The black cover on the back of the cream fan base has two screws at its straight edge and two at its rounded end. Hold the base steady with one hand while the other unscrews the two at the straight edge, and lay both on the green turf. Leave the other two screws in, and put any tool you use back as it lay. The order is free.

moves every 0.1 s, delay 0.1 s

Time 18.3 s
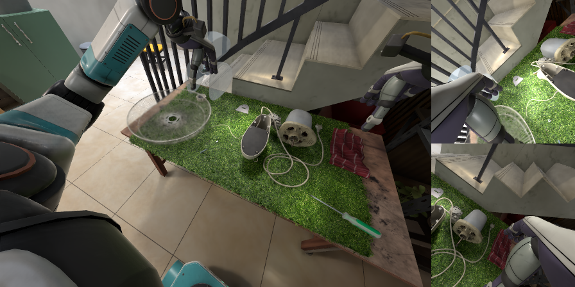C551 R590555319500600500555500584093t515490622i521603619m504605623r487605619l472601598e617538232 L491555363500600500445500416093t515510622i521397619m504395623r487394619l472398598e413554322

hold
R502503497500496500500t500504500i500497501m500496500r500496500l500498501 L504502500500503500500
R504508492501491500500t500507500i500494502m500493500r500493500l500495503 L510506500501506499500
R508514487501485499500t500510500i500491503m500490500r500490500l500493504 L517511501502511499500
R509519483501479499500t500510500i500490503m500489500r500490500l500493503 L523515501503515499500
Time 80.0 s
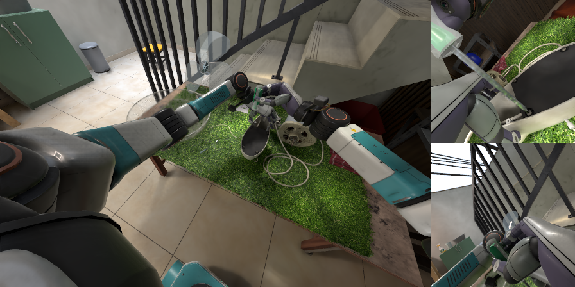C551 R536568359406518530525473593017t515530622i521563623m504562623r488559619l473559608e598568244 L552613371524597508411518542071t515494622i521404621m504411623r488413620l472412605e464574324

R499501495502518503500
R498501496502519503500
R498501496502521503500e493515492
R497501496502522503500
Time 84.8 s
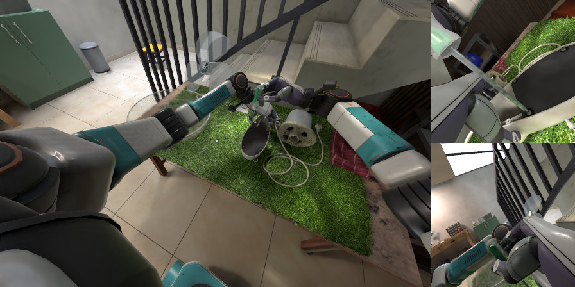C551 R536568360404525487481476595017t516530622i521562623m504561622r488559619l473559608e587559263 L552613371524597508411518542071t515494622i521404621m503412623r488413620l472412605e464575324

R500501495502519503500 L500500500
R499501495502519503500e515521470
R499501495502518503500e511518474
R500501496502518503500e509513478
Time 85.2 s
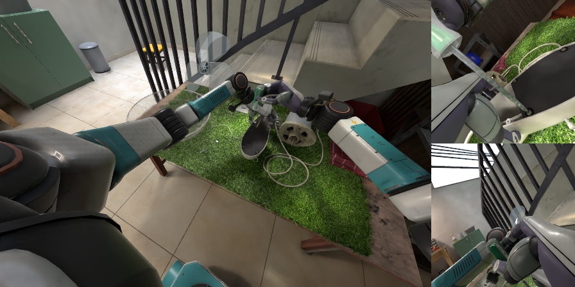C551 R536568359403521514508474596017t515531622i521562623m504562622r488559619l473559608e595566250 L552613371524597508411518542071t515494622i521404621m503412624r488413620l472412605e464575324

R500501495502518503500e507510481
R500501495502518503500e506508483
R499501495502518503500e504506487
R498501496502519502500e502505491
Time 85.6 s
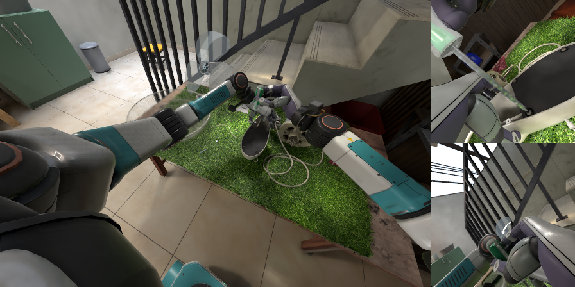C551 R537568359410516540535473590016t515531622i521562623m504562622r488559619l473559608e598570242 L552613371524597508411518542071t515494622i521404621m503412624r488413620l472412605e464575324

R497501495502520503500
R497501495502522504500
R497501496502524504500 Lt501485499i501505501m501507499
R496501496502525504500e478522504
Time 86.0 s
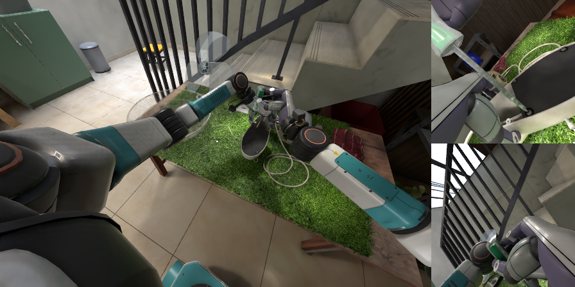C551 R537568358425511566561473574017t515530622i521563623m504562622r488559619l473559608e598573239 L552613371524597508411518542071t515494622i521404621m503412624r488413620l472412605e464575324

R496501496503526504500e471525508
R495501496503528504500e463527511 L500500500
R494501496502528504500e456526514
R495500498502528504500e452522516
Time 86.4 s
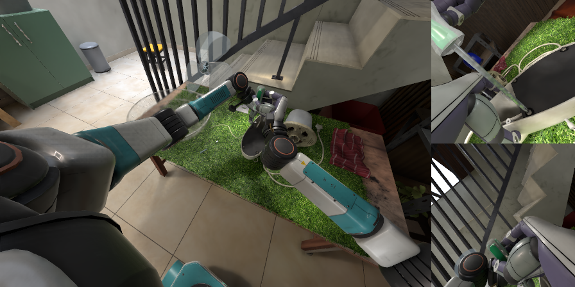C551 R537568358456504590586475544017t515531622i521563623m504562622r488559619l473559608e586583242 L552613371524597508411518542071t515494622i522404621m504411623r488413620l472412605e464575324

R496500499503528504500e449517518 L499500500
R496501499503527504500e451510519 L500500500
R496501499502525504500e459500522
R497501500501520503500e471492523
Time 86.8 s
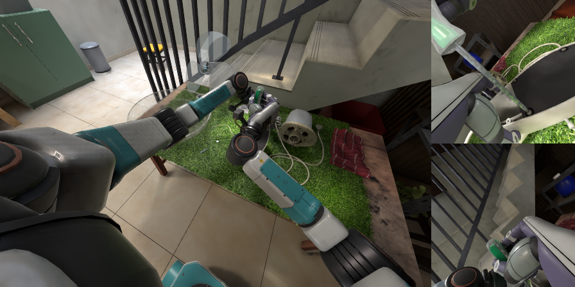C551 R537568358499499600598481500017t515531622i521563623m504562622r488559619l473559608e562590252 L553613371524597508411518542071t515494622i522404621m504411623r488413620l472412605e465574324

R497501501501515502500e481490520
R499501500501509501500
R499501500t501526488m500493497r500498500
hold
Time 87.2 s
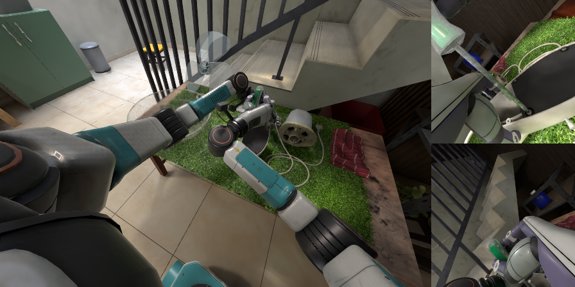C551 R536568357518498598597484482017t515531622i521563623m504562622r488559619l473559608e556587257 L552613371524597508411518542071t515494622i522404621m504411623r488413620l472412605e464575324

L500500500
hold
R500501500 L500500500500500500500
R500503501e504497501
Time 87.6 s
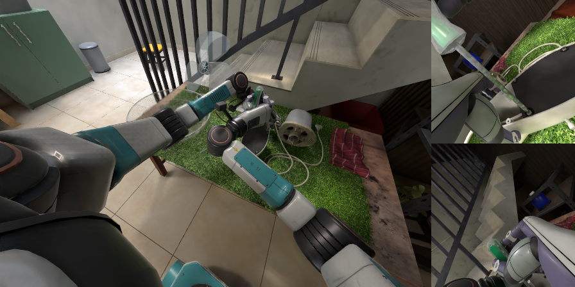C551 R536568357518498598597484482017t515531621i521563623m504562622r487560619l473559608e556587257 L552613371524597508411518542071t515494622i522404621m504411623r488413620l472412605e464575324

R501505501500498500500t500526489r500497499e509494502
R503505501499492499500e520496496 L500500500
R504504502497484497500e532500487
R506503502497476496500e545498479
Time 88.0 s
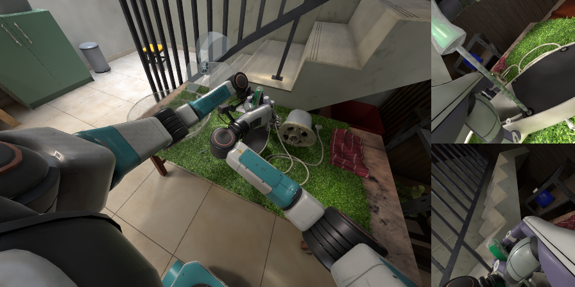C551 R536569358507498600598482493016t516531621i521563623m504562622r487559619l473559608e564586256 L552613371524597508411518542071t515494622i522404621m504411623r488413620l472412605e464575324

R506503502497470495500e555492476
R506504502496467495500e554490472
R505504503496465495500e544494468
R504504503496465495500e534496468
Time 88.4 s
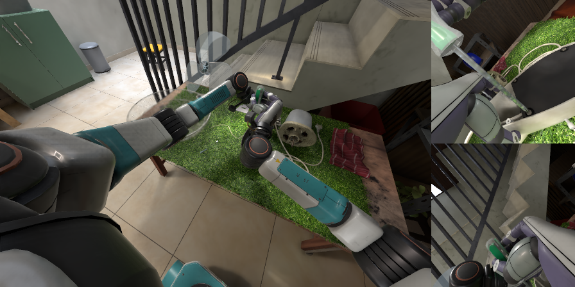C551 R537568359462503592589476538016t516531621i521563623m504561622r487559619l473559608e585582245 L552613371524597508411518542071t515494622i522404621m504411623r488413620l472412605e464575324

R504503502497466495500e531490476
R503503502497467495500
R503503503497469495500
R503503502497471495500
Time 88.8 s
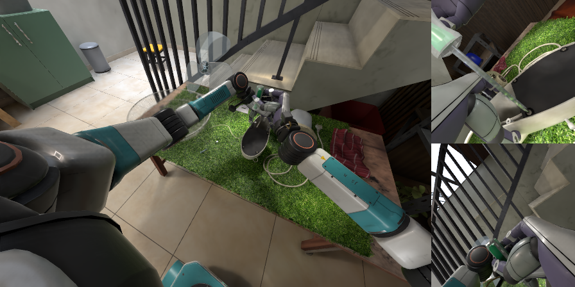C551 R536568359428510569565473571016t516531621i521563623m504561622r487559619l473559608e594578240 L552613371524597508411518542071t515494622i522404621m504411623r488413620l472412605e464575324

R502504502497473495500
R502504502497475496500 Li499505501r500502500
R501504502497477497500
R501504502498477496500e491493518
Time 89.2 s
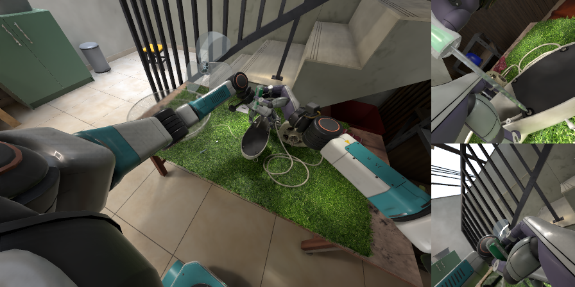C551 R536568360407517534529473592016t516531621i521563623m504561622r487559619l473559608e597570244 L552613371524597508411518542071t515494622i521404621m504412623r488414620l472412605e464575324

R500505502498477496500
R499505502497476496500
R500505503498475495500 L500500500
R500505502498477496500
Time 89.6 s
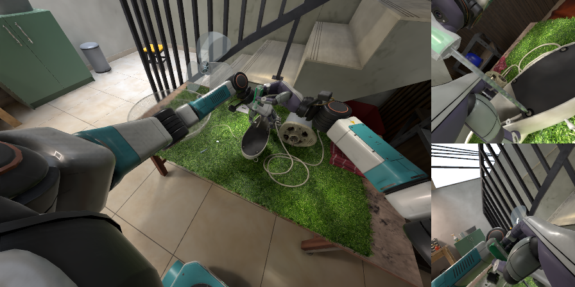C551 R536568360403523500495474596016t516531621i521563623m504561622r487559619l473559608e591564256 L552613371524597508411518542071t515494622i521404621m504412623r487414619l472412605e464575324

R500504501498481496500
R501502499498489497500t497526489m500494498
R500501498499497499500
R501501496500505500500
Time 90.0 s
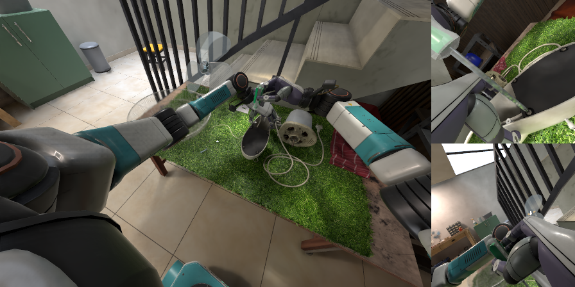C551 R536568360405525484478477595016t516531621i521562623m504561622r487559619l473559608e585558265 L552613371524597508411518542071t515494622i521404621m504412623r487414620l472412605e465574324

R500501496501511501500
R500501495502516503500
R500502495502518503500
R501501494502519503500
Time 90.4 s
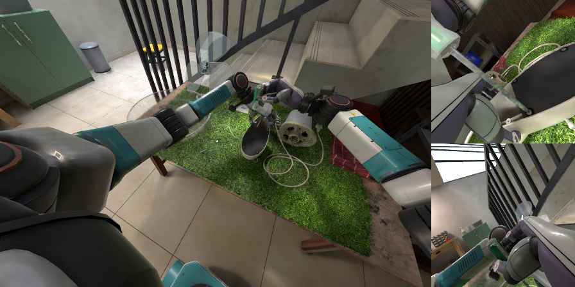C551 R536568360403522506501475597017t515531621i521563623m504562623r487559619l473559608e593564253 L552613371524597508411518542071t515494622i521404621m504412623r487414620l472412605e464574324

R500501494502519503500 L500500500
R500501495502518503500
R500501496502517503500
R499501495502518503500
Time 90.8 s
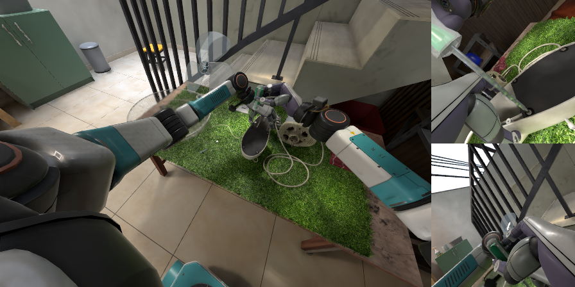C551 R537568359406518530525473593017t515531621i521563623m504562623r487559619l473559608e597568245 L552613371524597508411518542071t515494622i521404621m504412623r487414620l472412605e464574324

R498501495502518503500
R499501496502519503500
R498501496502520503500e499506495
R497501495502522503500e495509498
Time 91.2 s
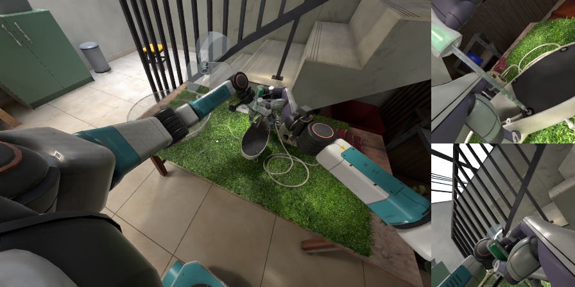C551 R537568359418513556551473582017t515531621i521563623m504562623r487559619l473559608e599572240 L552613371524597508411518542071t515494622i521404621m504412623r487414620l472412605e464574324

R497501495502524504500e487516500
R496501496503525504500e478523503
R496501496503526504500e470527506
R496501496502528504500e463528509
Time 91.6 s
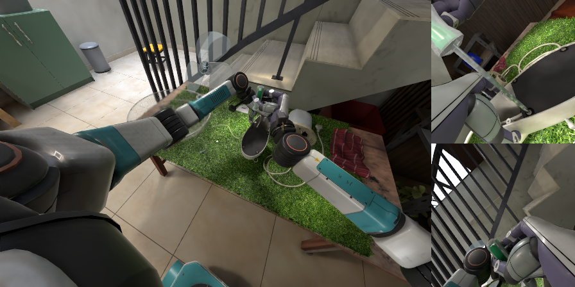C551 R537568358447506584581474553017t515531621i521563623m503562623r487559619l473559608e590580241 L552613371524597508411518542071t515494622i521404621m504412623r487414620l472412605e464574324

R496501496502528504500e457526513
R495501497503528504500e452522516
R495501498503528504500e449517518
R495501499503527504500e450511519 L500500500
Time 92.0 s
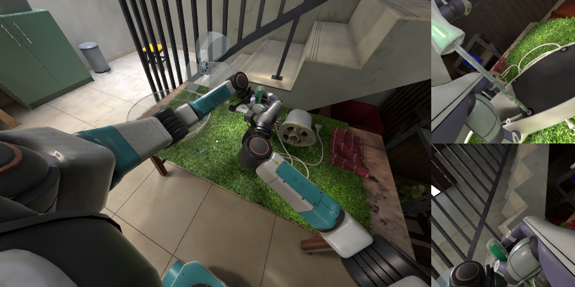C551 R536568358480501598596478520017t515531621i521563623m503562623r487559619l473559608e576588246 L552613371523597508411518542071t515494622i521404621m504412623r487414620l472412605e464574324

R495501500502524504500e458501522
R496501500502520503500e471493522 L500500500
R497501500501515502500e481489520
R499501500501509501500
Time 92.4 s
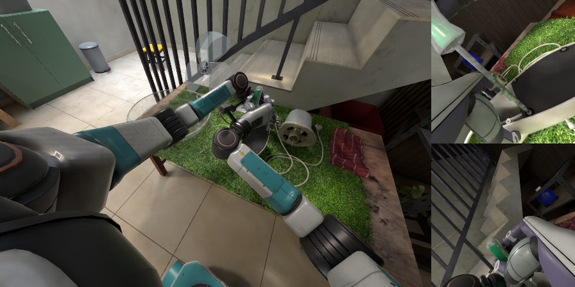C551 R536568357513498599598483487016t514531621i521563623m503562623r487560619l473559608e559589255 L552613371524597508411518542071t515494622i521404621m504412623r487414620l472412605e464574324

hold
R501501500
Rt500526489r501496499
hold
R501503501e504498501
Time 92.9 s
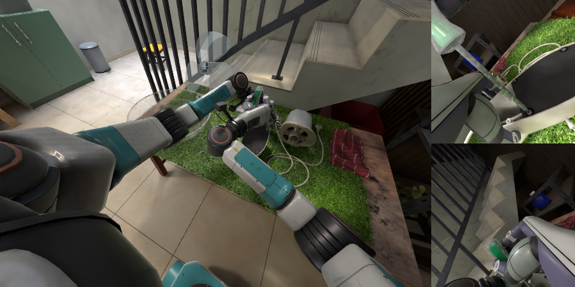C551 R536568357518497598597484482017t514531621i521563623m503562623r487559619l473559608e556587258 L552613371524597508411518542071t515494622i521404621m504412623r487414620l472412605e464574324

R502505501499498500500e509495502 L500500500
R503505501498492499500e521496496
R504504501498484498500e531500487
R505503502497476496500e544498480
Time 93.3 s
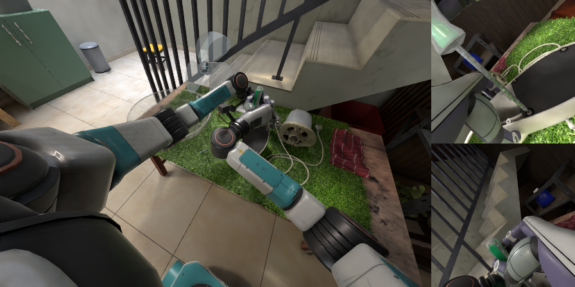C551 R536568358510498599598483490017t515531621i521563623m504562623r488559619l473559608e561586258 L552613371524597508411518542071t515494622i521404621m504412623r487414620l472412605e464574324

R505503502497470495500e554491477
R506504502497467495500e553489472
R505504503496466495500e544494468
R504503503496465495500e534497468
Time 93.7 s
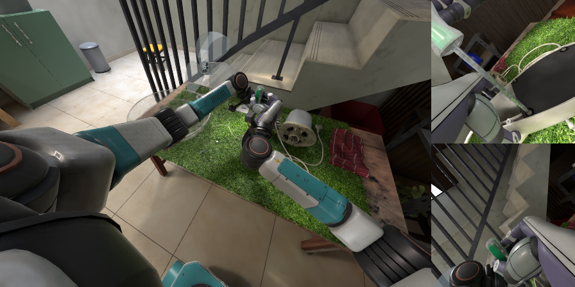C551 R537568359468502595592477532016t516531621i521563623m504561623r488559619l473559608e581583249 L552613371524597508411518542071t515494622i521404621m504412623r487414620l472412605e464575324

R503503502497466494500e531491476
R503503502497467495500
R503503503497469495500
R503503502497471495500
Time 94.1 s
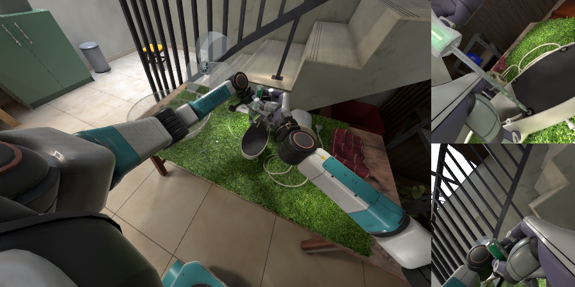C551 R536568359425511565561472575016t516531621i521563623m504561622r488559619l473559608e596575240 L552613371524597508411518542071t515494622i521404621m504412623r487414620l472412605e464575324

R502504502497473496500
R501504502497475496500 L500500500
R501504502498476496500
R502504502498477496500e491494517
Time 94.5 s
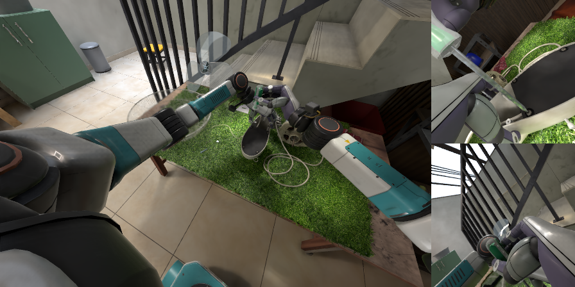C551 R536568360409517538532472591016t516531621i521562623m504561622r488559619l473559608e598571242 L552613371524597508411518542071t515494622i521404621m504412623r487414620l472412605e464575324

R502504502497478496500
R500505502497476496500
R499505502498475496500
R499505502498477496500
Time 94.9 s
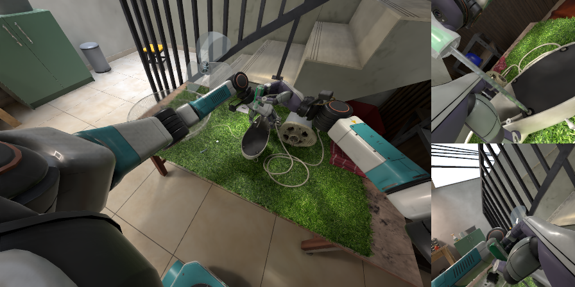C551 R536568360403522505499474597016t516531621i521562623m504561622r488559619l473559608e594566252 L552613371524597508411518542071t515494622i521404621m504412623r487414620l472412605e465574324

R499505501498481497500
R499502499499488498500
R499500497499496499500
R500501496500505500500
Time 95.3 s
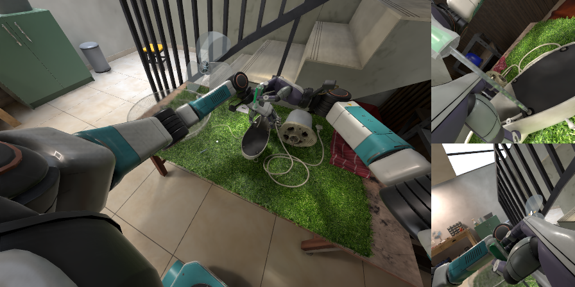C551 R536568360405525484478476595016t516531621i521562623m504561622r488559619l473559608e584558265 L552613371524597508411518542071t515494622i521404621m504412623r487414620l472412605e464574324

R501501496501512501500 Lm499507499r501501500
R501501495502516502500
R500501495502518503500 L500500500
R499501495502519503500
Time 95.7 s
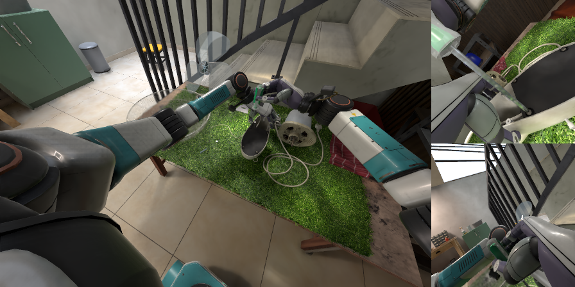C551 R536568360403523503497475597016t515531621i521562623m504561623r488559619l473559608e591563256 L552613371524597508411518542071t515494622i521404621m503412623r488414619l472412605e464574324

R500501495501519503500 L500500500
R500501495501518503500
R500501495502517503500
R499501495502517503500
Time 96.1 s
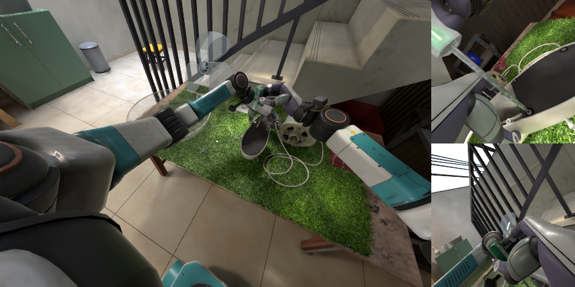C551 R536568359407518533528473592016t515531621i521562623m504561623r488559619l473559608e598569244 L552613371524597508411518542071t515494622i521404621m503412623r488414619l472412605e464574324

R499501495502518503500
R499500496502520503500
R498500496502521503500
R497501495502522504500e493511497
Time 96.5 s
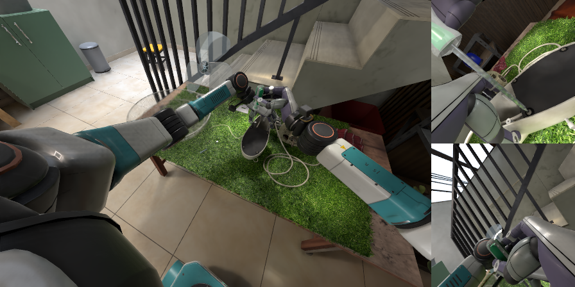C551 R537568359420513559554473579016t515531621i521562623m504561623r488559619l473559608e599572240 L552613371523597508411518542071t515494622i521404621m503412623r488414619l472412605e464574324

R497501496503523504500e486516501
R497501496503525504500e478522504
R496501496502527504500e470527507
R495501496502528504500e463528510
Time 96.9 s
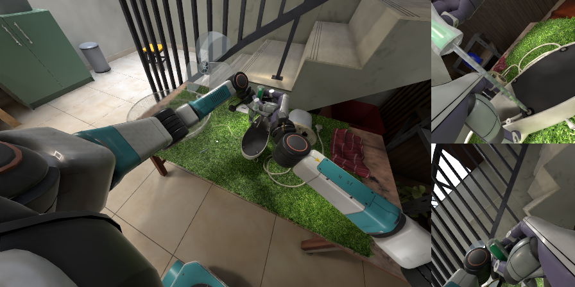C551 R537568358443507582578474557016t515531621i521562623m504562623r488559619l473559608e594577240 L552613371524597508411518542071t515494622i521404621m503412623r488414619l472412605e464574324

R496500497503528504500e457526513
R497500498503528504500e453522516
R497500499503528505500
R496500500503527504500
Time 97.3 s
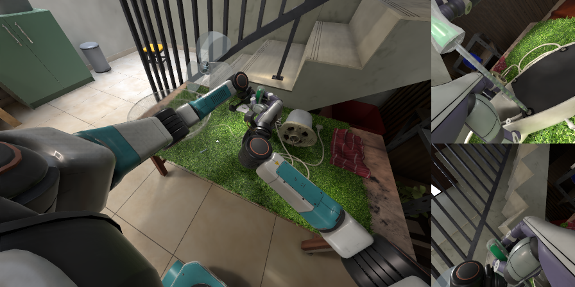C551 R537568358480502598596478520016t515531621i521562623m503562623r488559620l473559608e577588246 L553613371524597508411518542071t515494622i521404621m503412623r488413619l472412605e465574324

R496501500502524504500e459500522
R497501500502520503500e473490523
R498501500501515502500e482488520
R497501500501509501500 L499500500
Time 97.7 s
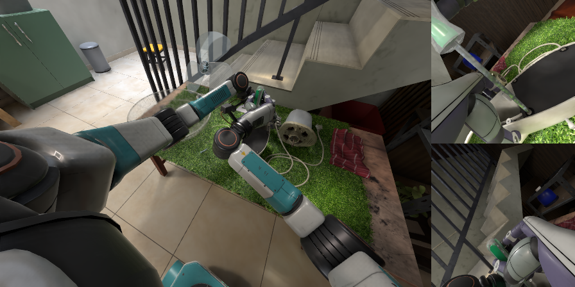C551 R536568357515498599597484485016t515531621i521563623m503562623r488559619l473559608e558588256 L552613371523597508411518542071t515494622i521404621m503412623r488414619l472412605e465574324

hold
hold
hold
R501503501e505497502 L501500499
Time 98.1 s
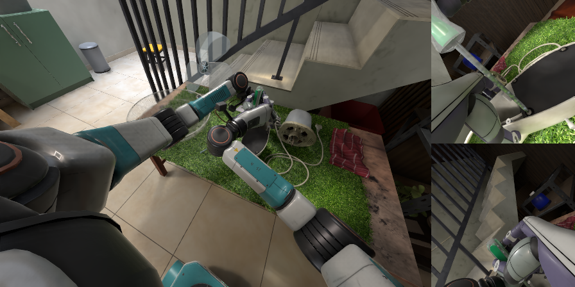C551 R536568357518498598597484482016t515531621i521563623m503562623r488559619l473559608e556587257 L552613371523597508411518542071t515494622i521404621m503412623r488414619l472412605e464574324

R501505501499498500500e509495503 L500500500
R503505501498491499500e520496496
R504504502498483498500e532500487
R506504502498476496500e544498480
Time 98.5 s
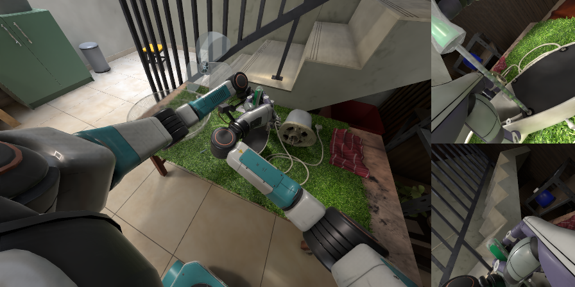C551 R536568358506498600598482494016t515531621i521562623m504561623r488559619l473559608e565586256 L552613371524597508411518542071t515494622i521404621m503412623r488414619l472412605e464575324

R506503502497471495500e553491477
R506503502496467495500e553489473
R505504503496466495500e544494468 Li501504501m501506500r499501500
R505504503496466495500e534496469
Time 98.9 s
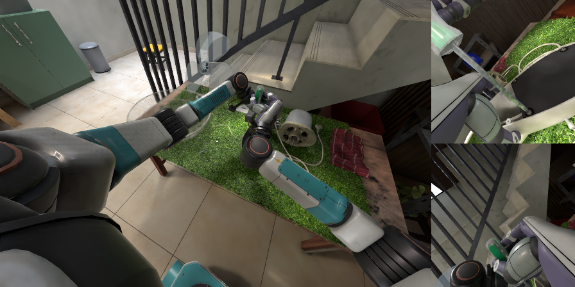C551 R537568359468503595592477532016t516531621i521562623m504561623r488559619l473559608e581583249 L552613371524597508411518542071t515494622i521404621m503412623r488414619l472412605e464575324

R504503502497466495500e531490476
R504503502497467495500
R503503503497469495500 L500500500
R503503503497471495500
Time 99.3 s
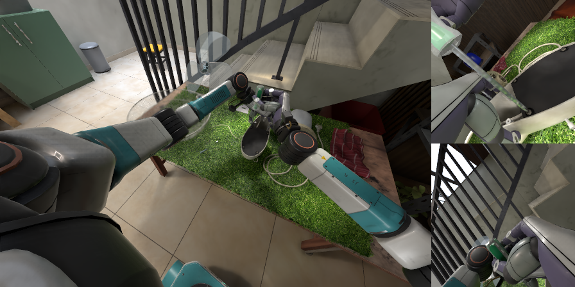C551 R536568359425511565561473575016t516531621i521562623m504561622r488559619l473559608e596575240 L552613371524597508411518542071t515494622i521404621m504412623r487414619l472412605e464575324

R502504503497473496500
R502504503498475496500
R501504502498476496500
R501505502497477496500e492493518
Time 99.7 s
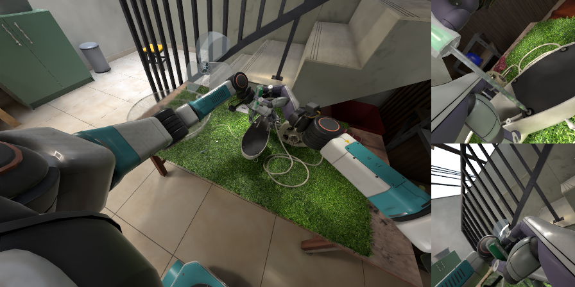C551 R536568360407517533528472592016t516531621i521562623m504561622r488559619l473559608e597570244 L552613371524597508411518542071t515494622i521404621m504412623r487414619l472412605e464575324

R501505502497477496500e488491523
R500505503497476496500e484485529
R500505503498476496500
R500505502498477496500
